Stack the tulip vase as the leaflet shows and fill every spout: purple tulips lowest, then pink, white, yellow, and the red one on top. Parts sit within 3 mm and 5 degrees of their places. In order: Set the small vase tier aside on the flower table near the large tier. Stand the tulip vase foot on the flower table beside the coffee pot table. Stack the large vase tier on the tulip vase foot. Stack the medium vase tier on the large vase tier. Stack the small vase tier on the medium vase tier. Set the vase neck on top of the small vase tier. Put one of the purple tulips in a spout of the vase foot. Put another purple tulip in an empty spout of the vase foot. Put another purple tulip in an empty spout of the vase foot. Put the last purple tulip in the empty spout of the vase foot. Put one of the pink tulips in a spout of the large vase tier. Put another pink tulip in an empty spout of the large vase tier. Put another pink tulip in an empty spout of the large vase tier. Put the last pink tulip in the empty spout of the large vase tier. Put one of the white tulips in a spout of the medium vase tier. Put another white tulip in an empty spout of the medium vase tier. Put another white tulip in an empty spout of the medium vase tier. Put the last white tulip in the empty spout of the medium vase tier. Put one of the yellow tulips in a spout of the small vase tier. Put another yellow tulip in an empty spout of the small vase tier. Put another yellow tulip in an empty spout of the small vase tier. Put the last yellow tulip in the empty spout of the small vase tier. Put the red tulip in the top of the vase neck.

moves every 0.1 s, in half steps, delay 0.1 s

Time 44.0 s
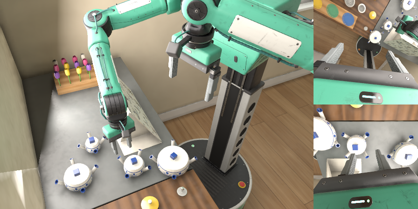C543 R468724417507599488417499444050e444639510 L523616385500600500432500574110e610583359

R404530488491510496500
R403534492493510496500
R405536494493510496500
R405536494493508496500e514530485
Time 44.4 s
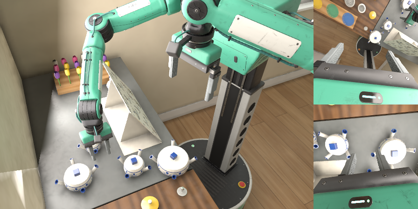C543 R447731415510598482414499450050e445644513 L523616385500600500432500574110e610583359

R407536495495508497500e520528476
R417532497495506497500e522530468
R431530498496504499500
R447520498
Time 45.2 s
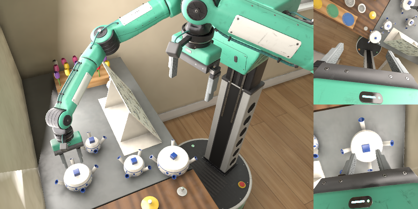C543 R421742413512597477411500454050e451653505 L523616385500600500432500574110e610583359

hold
hold
R501498502
R499498504
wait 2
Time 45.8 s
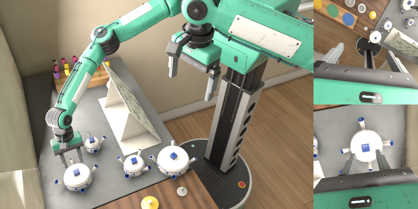C543 R421742413512597477411500454050e451653505 L523616385500600500432500574110e610583359

hold
R505516495
R509534490
R511542488
R507538489
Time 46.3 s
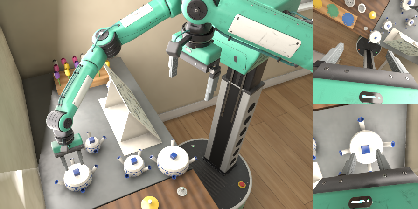C543 R422746412512597477411500454050e453656502 L523616385500600500432500574110e610583359

R508534494
R507524496
R504512499
hold
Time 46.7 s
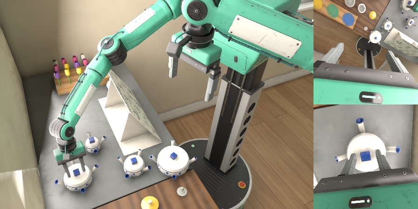C543 R423754410512597477411500454050e459660496 L523616384500600500432500574110e610583359

R501498504500500500460
R501498504500500500460
R503498503500500500460
R503498503500500500473
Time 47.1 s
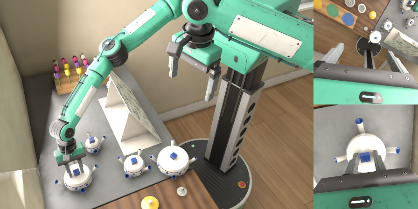C543 R422754410512597477411500454027e460661496 L523616385500600500432500574110e610583359

hold
hold
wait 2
R503484503
R505468503
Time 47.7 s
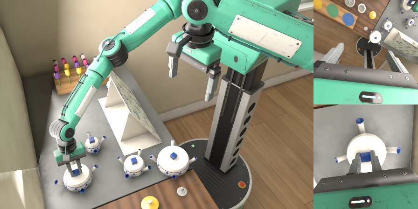C543 R423754410512597477411500454024e460661495 L523616385500600500432500574110e610583359

R508448502e475468521
R515436506
R538430505498496500500
R566432507498494500500
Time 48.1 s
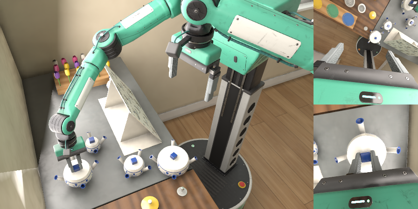C543 R425744410512597477411500454024e453655501 L523616385500600500432500574110e610583359

R585438507500494500500
R593440507500492498500
R597444506500492498500e484468515
R599448507500492500500e488470509
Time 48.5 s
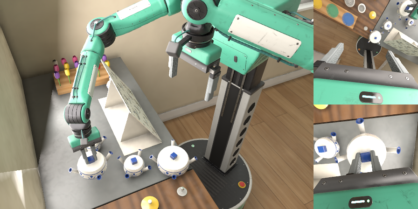C543 R442732411513597477414500450024e446648511 L523616385500600500432500574110e610583359

R601450507500490500500e491474502
R602454511500490498500e494478499
R602456513500490498500e497482497
R603462516500490500500e500488492
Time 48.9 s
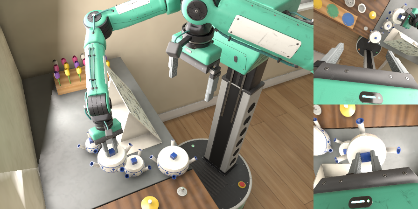C543 R463722413514597479417500444024e444641513 L523616385500600500432500574110e610583359

R603468518500490500500e501488488
R606474521500490500500e504492482
R605484526500490498500e506500483
R603494532500490498500e506502485
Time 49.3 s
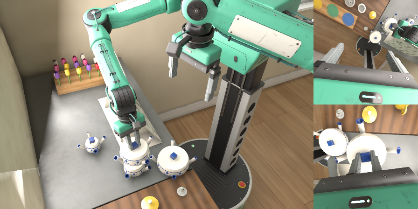C543 R486716416515597480421500438024e444638512 L523616385500600500432500574110e610583359

R600510538500490500500
R598524539500490500500
R591538540500492498500
R584548538500494498500
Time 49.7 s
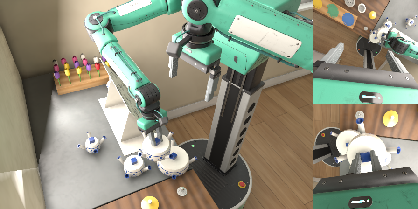C543 R506720424517597481426500433024e445640509 L523616385500600500432500574110e610583359

R572550533500494500500
R559548530500496500500e518536486
R542536522e515528489
R527524517e512520491
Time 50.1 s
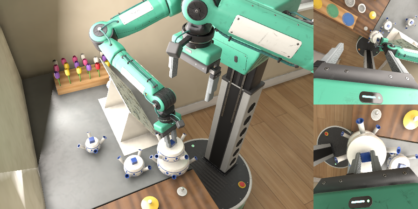C543 R521731430518597481428500431024e449649506 L523616384500600500432500574110e610583359

R512510509e508510494
hold
R501496502
hold
R501498502
R502504500
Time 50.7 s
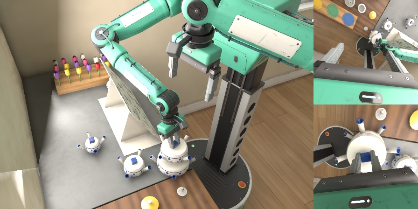C543 R523734432518597482428500431024e451652505 L523616384500600500432500574110e610583359

R502510500
R502514500
R500516502
R500516502
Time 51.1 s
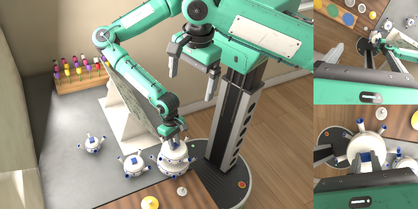C543 R523737431518597482428500431024e451654504 L523616384500600500432500574110e610583359

R500514502
R501514502
R501512504
R501506502
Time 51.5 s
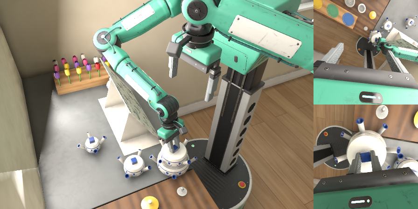C543 R523741431518597482428500431024e452656504 L523616384500600500432500574110e610583359

hold
hold
hold
R500500502500500500526
hold
